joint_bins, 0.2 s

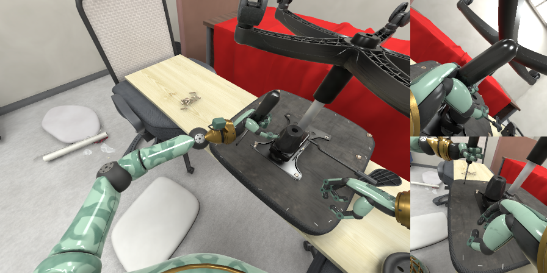R joints 143 120 71 127 111 86 -162, 268 -272 132, -10 51 -86, 98 18 -1, 5, tips 15 27 90, 15 52 92, 5 36 62. L joints 74 13 104 83 -56 -7 38, 427 -171 224, -34 -94 4, -94 34 -5, 3, tips 2 -14 103, 17 -27 57, 5 -33 55. Torso joints 418. Camera 131 0 533, 63 3 -78, 4 -100 0

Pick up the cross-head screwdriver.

128 128 128 128 128 128 128 16 128 128 128 128 128 128 128 128 128 107 119 146 125 132 135 121 18 128 128 128 128 128 128 128 128 128 128
